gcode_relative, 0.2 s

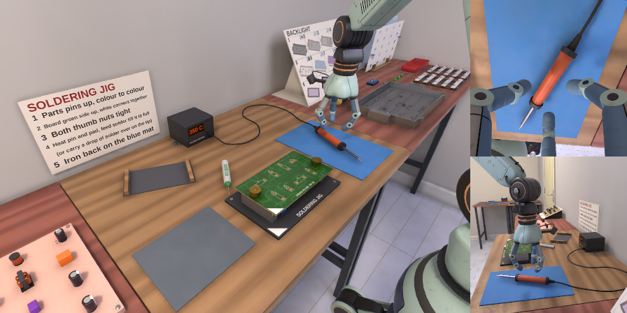R 346 -256 892, 0 0 -100, -47 -88 0, 51, tips 0 -33 146, 29 17 147, -29 17 147. Base. Camera 81 491 1269, 55 -62 -56, -76 -65 -2

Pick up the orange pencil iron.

G91 G1 X-0.8 Y-0.9 Z-4.1 A0.0 B0.0 C0.0 S65.3
M100 (thumb) 0.0 -11.4 -0.3
M100 (index) 10.0 5.1 0.0
M100 (middle) -10.8 5.7 -0.2
